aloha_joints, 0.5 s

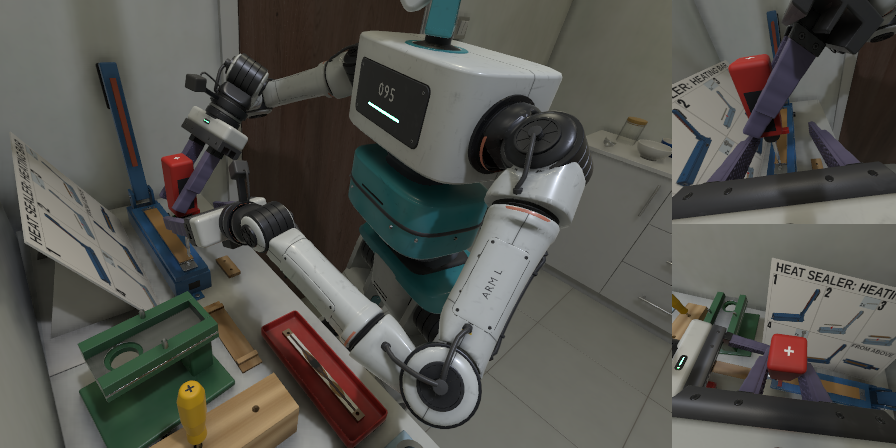R joints 56 42 -54 131 46 -91 51, 483 -119 230, 58 21 -79, 34 -94 0, 42. L joints 40 25 -61 110 -127 39 -5, 451 -129 184, 31 -86 -41, -94 -34 0, 90. Torso joints 375. Base. Camera 499 519 599, -41 -73 -55, -90 42 12
[0.703, 0.439, -1.070, 1.915, -2.223, 0.685, -0.082, 0.70, 0.975, 0.740, -0.937, 2.278, 0.811, -1.591, 0.882, 0.33, 0.375, 0.000, 0.000, 0.000]

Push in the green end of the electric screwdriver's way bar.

[0.703, 0.719, -0.988, 2.099, -1.993, 0.680, -0.163, 0.70, 0.958, 0.744, -0.945, 2.273, 0.792, -1.574, 0.878, 0.25, 0.375, 0.000, 0.000, 0.000]
